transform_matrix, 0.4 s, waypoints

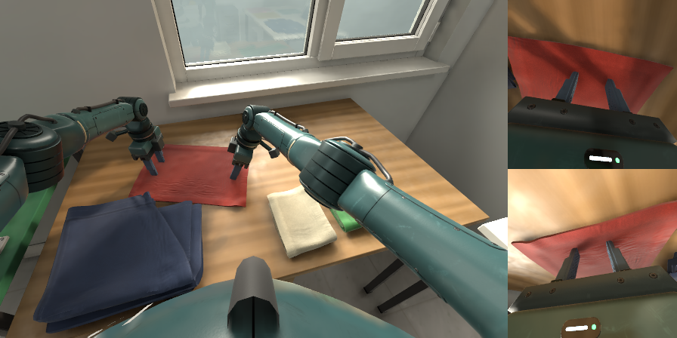R 604 59 778, 3 33 -94, -100 10 0, 50. L 625 318 776, 0 -1 -100, 100 -9 0, 51. Base. Head 0 46. Camera 109 0 1287, 70 0 -72, 0 -100 0
right matrix: -0.088 -0.995 0.035 0.604 -0.939 0.095 0.330 0.059 -0.332 -0.004 -0.943 0.778; gripper: 0.050
left matrix: 0.089 0.996 0.002 0.625 0.996 -0.089 -0.010 0.318 -0.010 0.003 -1.000 0.776; gripper: 0.051
base: 0.000 0.000 0.000
head: -0.002 0.799

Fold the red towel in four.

right matrix: -0.086 -0.995 0.045 0.604 -0.942 0.096 0.323 0.059 -0.326 -0.015 -0.945 0.776
left matrix: 0.080 0.997 0.004 0.625 0.997 -0.080 -0.014 0.318 -0.014 0.005 -1.000 0.774
